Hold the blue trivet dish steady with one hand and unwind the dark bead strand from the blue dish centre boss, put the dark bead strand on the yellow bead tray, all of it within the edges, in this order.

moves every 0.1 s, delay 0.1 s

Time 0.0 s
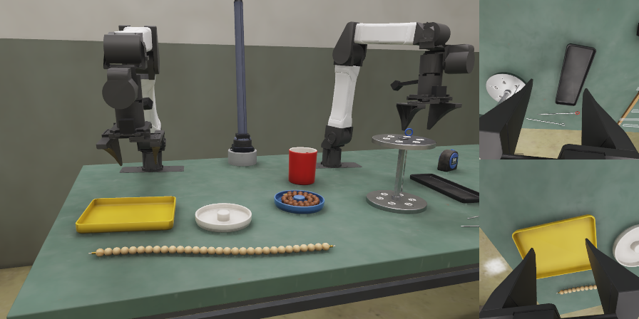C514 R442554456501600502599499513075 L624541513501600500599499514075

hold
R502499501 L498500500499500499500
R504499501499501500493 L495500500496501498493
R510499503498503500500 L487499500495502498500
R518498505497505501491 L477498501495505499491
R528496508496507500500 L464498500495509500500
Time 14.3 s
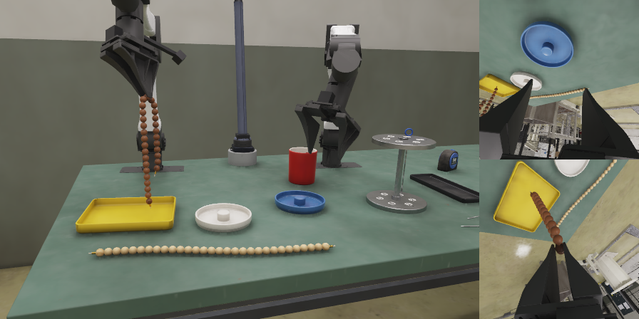C514 R450515447507586449582466454013 L550550463466589469574505433075

R466542500505511501500
R465546494507512501500
R468547487507511500500
R476544479506509500500
R490543470505504500500
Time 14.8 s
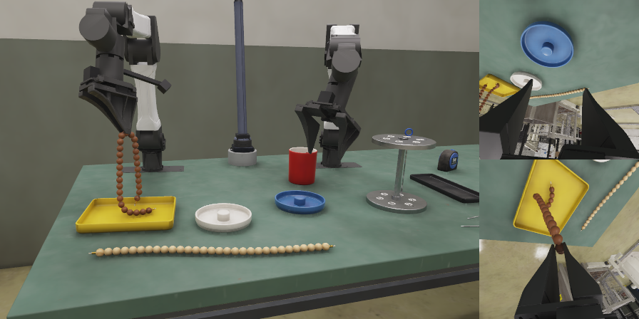C514 R436535446499591458574472439013 L550550463466589469574505433075

R505543467505500500500
R516545473506497500500
R528544482506494500500
R534543493506492501500
R534543500506491501500
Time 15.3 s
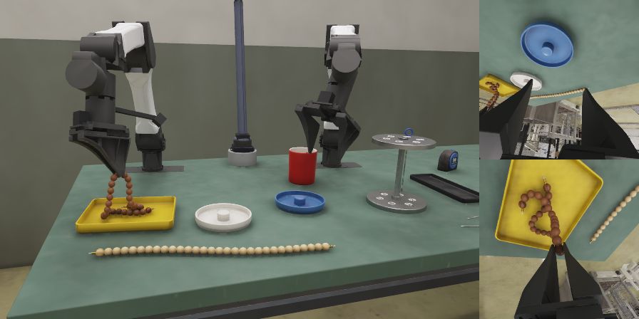C514 R439556435500594467575478437013 L550550463466589469574505433075

R530542508506492501500
R525541512507493501500
R520535513506494501500
R516529510504495501500
R511520508503497501500
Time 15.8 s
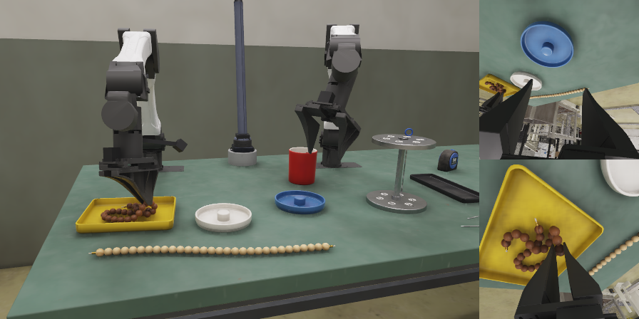C514 R452571437503596474582483446013 L550550463466589469574505433075

R507514505502498501515
R503511504
R502511505503499501500
hold
hold
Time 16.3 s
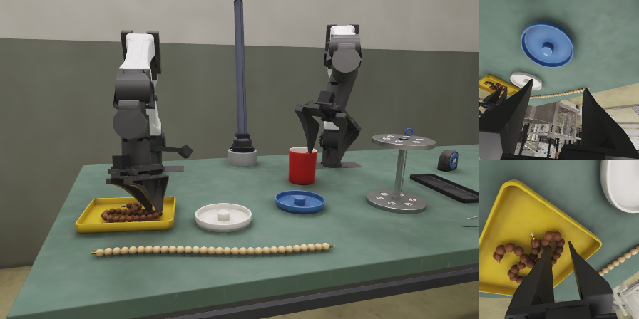C514 R455574438503596474584483448028 L550550463466589469574505433075

hold
R500500504502499501500
R500487504500499500510
R499474506500500500500
R498460507499500500527
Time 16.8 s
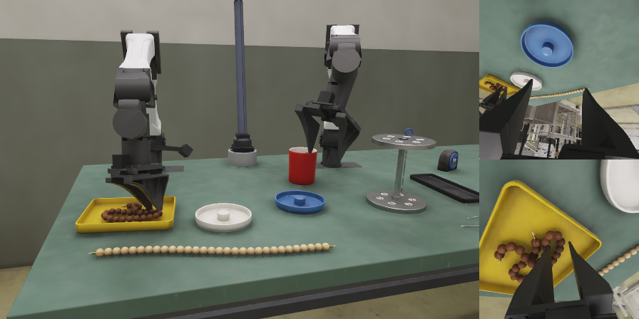C514 R455573438503597475584483448037 L550550463466589469574505433075

R496447508497500500500
R495441511496500500515
R494445515
R494454516498501500500
R494468514
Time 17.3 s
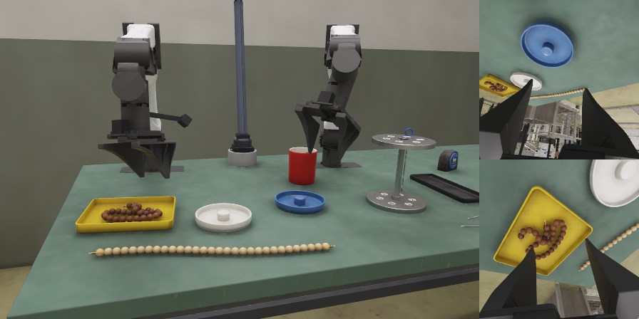C514 R453554444503597475584484448075 L550550463466589469574505433075

R495478509
R497486505
R498489501
hold
hold
